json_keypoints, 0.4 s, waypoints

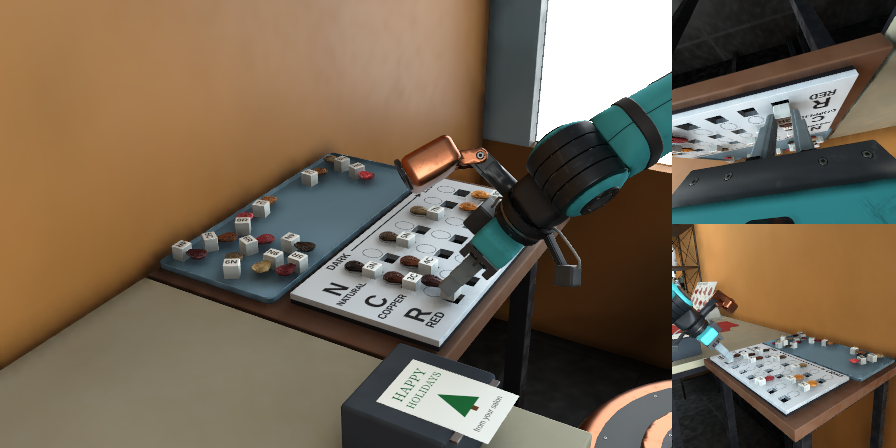R 469 102 43, 57 -18 -80, 34 94 2, 21. Base. Camera 408 996 589, 21 -86 -46, -98 -22 -3
{"arm": {"points": [400.2, 123.9, 138.9, 461.8, 82.5, 42.4, 475.5, 121.0, 43.3]}, "base": [0.0, 0.0, 0.000]}

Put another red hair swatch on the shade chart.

{"arm": {"points": [398.8, 123.1, 129.6, 461.6, 86.8, 32.8, 472.1, 116.1, 33.5]}}
